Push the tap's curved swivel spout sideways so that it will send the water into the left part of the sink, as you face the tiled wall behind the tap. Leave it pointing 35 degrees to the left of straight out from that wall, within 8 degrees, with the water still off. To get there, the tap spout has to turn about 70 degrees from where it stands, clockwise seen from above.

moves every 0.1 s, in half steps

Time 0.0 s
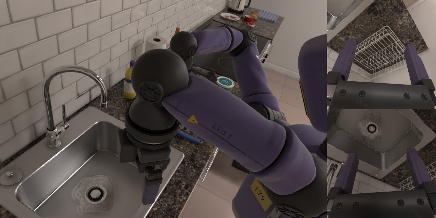C538 R523611387500600500528500404068e570570417 L505586308500600500529500404068e555563295

R504498498500500500460 L508502496
R499502512500502503460
R488504533500504510460
R476508557499506514460
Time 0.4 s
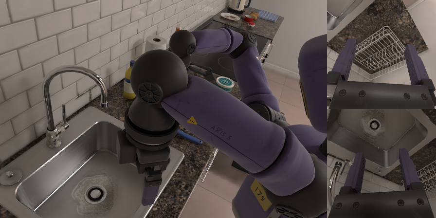C538 R520612392495600500526501404040e571572419 L505586307500600500529500404068e555563295

R467510575500508520460
R460512585499510524468 L508500499
R454514586500512527500
R450514582501514528500
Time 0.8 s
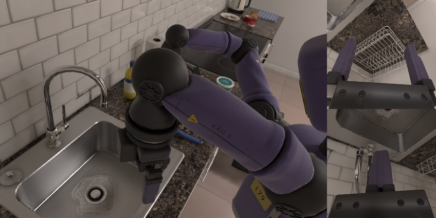C538 R510615411478597499518503402000e575577421 L506586308500600500529500404068e555563295

R445514578500514530500
R441514573501514533500
R440514568501514533500
R437514558501514533500
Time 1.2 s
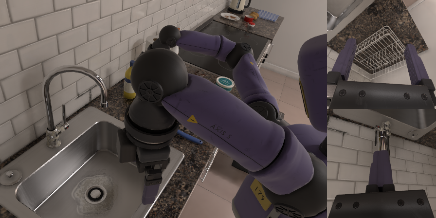C538 R496619427456590501507504400000e574582423 L505586308500600500529500404068e555563295

R435514551501514533500
R433514540501514533500
R433512530501516533500
R431512519501516533500
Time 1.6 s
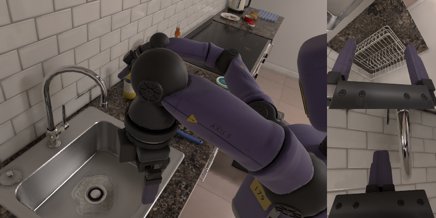C538 R480623435436577506495504400000e567588423 L505586308500600500529500404068e555563295

R430512511501514533500
R435510504499512532500
R444510496500512527500
R457506491499510522500
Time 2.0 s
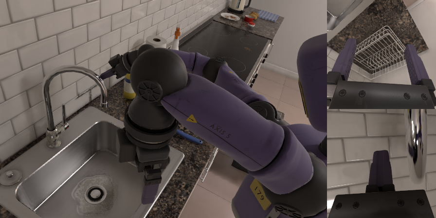C538 R465626436423562512486501401000e559596422 L505586308500600500529500404068e555563295

R470502490500506517500
R483500493500504510500
hold
R504498498500502503500
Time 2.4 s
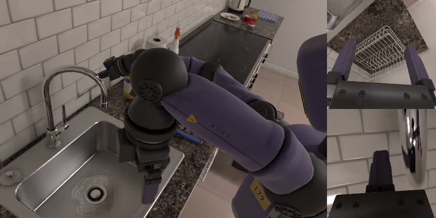C538 R461626435420558514483500401000e556599420 L505586308500600500529500404068e555563295

hold
L510504497
hold
hold
hold
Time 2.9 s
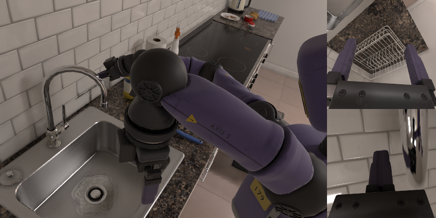C538 R461626435419557514483500402000e556599420 L505586308500600500529500404068e555563295

R509496494
hold
R508496496
hold
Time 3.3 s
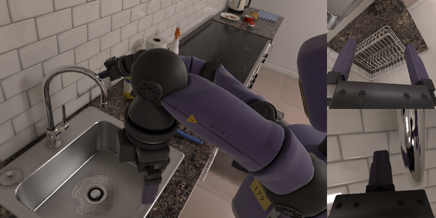C538 R462626435419557514483500402000e557599421 L505586308500600500529500404068e555563295

hold
R506498495
R508498486500502500500
R510498473500504500500
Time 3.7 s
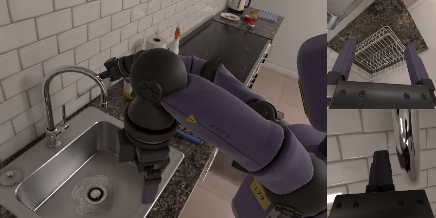C538 R462626433420557515481500402000e557598421 L505586308500600500529500404068e555563295

R511498458500506500500
R509498447500506500500
R505498436500508500500
R498498429500510500500
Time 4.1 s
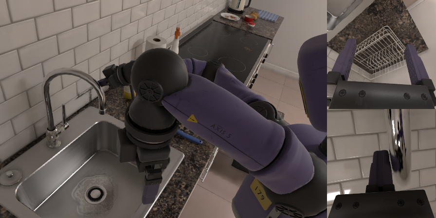C538 R463626421421558520475500403000e557598421 L505586308500600500529500404068e555563295

R490498426500512500500
R485498427500512500500
R478500432499512502500
R471498434499512502500
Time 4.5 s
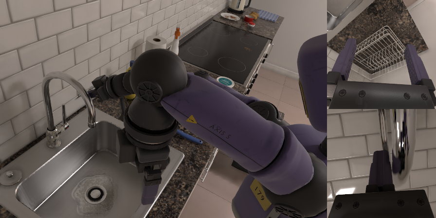C538 R458626406423557527466499406000e548606415 L505586308500600500529500404068e555563295

R465498437500512500500
R461498442502510501500
R462498450502510501500
R465498460500508500500
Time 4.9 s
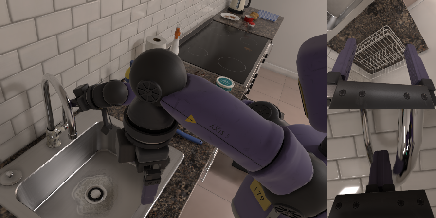C538 R449626394426558534458500409000e535613402 L505586308500600500529500404068e555563295

R468498469500506500500
R474498478502506501500
R482498484502504501500
R490498490500502500500
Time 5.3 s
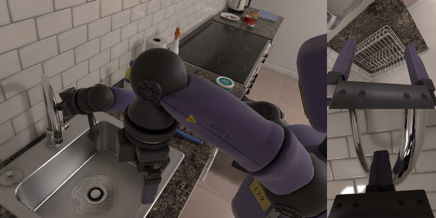C538 R442626390427557537454500411000e529612393 L505586308500600500529500404068e555563295

R496498495
hold
hold
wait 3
R506498502
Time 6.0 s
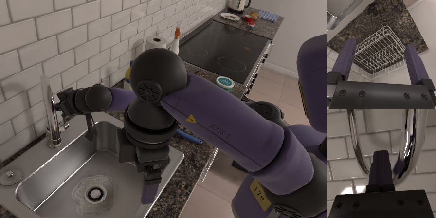C538 R442626389427558537454500411000e528612391 L505586308500600500529500404068e555563295

hold
hold
hold
R523486502
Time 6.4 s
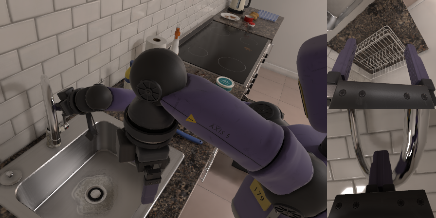C538 R442626390427558537454500411000e528612391 L505586308500600500529500404068e555563295

R546474504
R563464502
R574454495500502500540
R575450486500502500540
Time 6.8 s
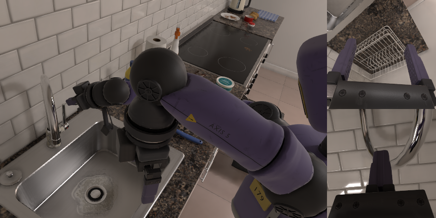C538 R454618390427557538454500411000e533611400 L505586308500600500529500404068e555563295

R570452482500500500540e513484522
R556462484500500500540e508482516
R541472488500500497540
R524484495500502497533
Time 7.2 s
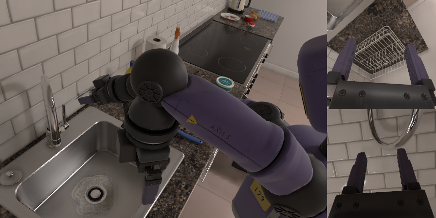C538 R466610387427557537455500411050e536608405 L505586308500600500529500404068e555564295

R510494497500502500500
hold
hold
hold
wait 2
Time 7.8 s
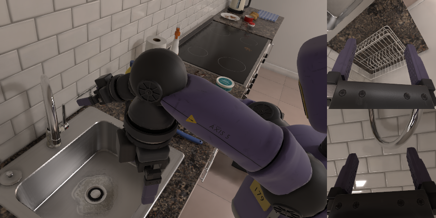C538 R467610387427557538454500411068e536608405 L505586308500600500529500404068e555564295

R502496497
hold
R504498498
hold
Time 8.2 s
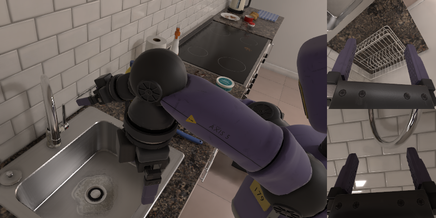C538 R467609386427557538454500411068e536608404 L505586308500600500529500404068e555564295

hold
hold
hold
hold
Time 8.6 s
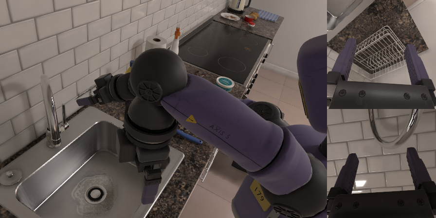C538 R467609387427557538454500411068e536608404 L505586308500600500529500404068e555564295

hold
hold
hold
hold
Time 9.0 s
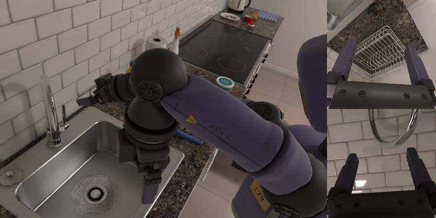C538 R467609387427557538454500411068e536608404 L505586308500600500529500404068e555564295

done
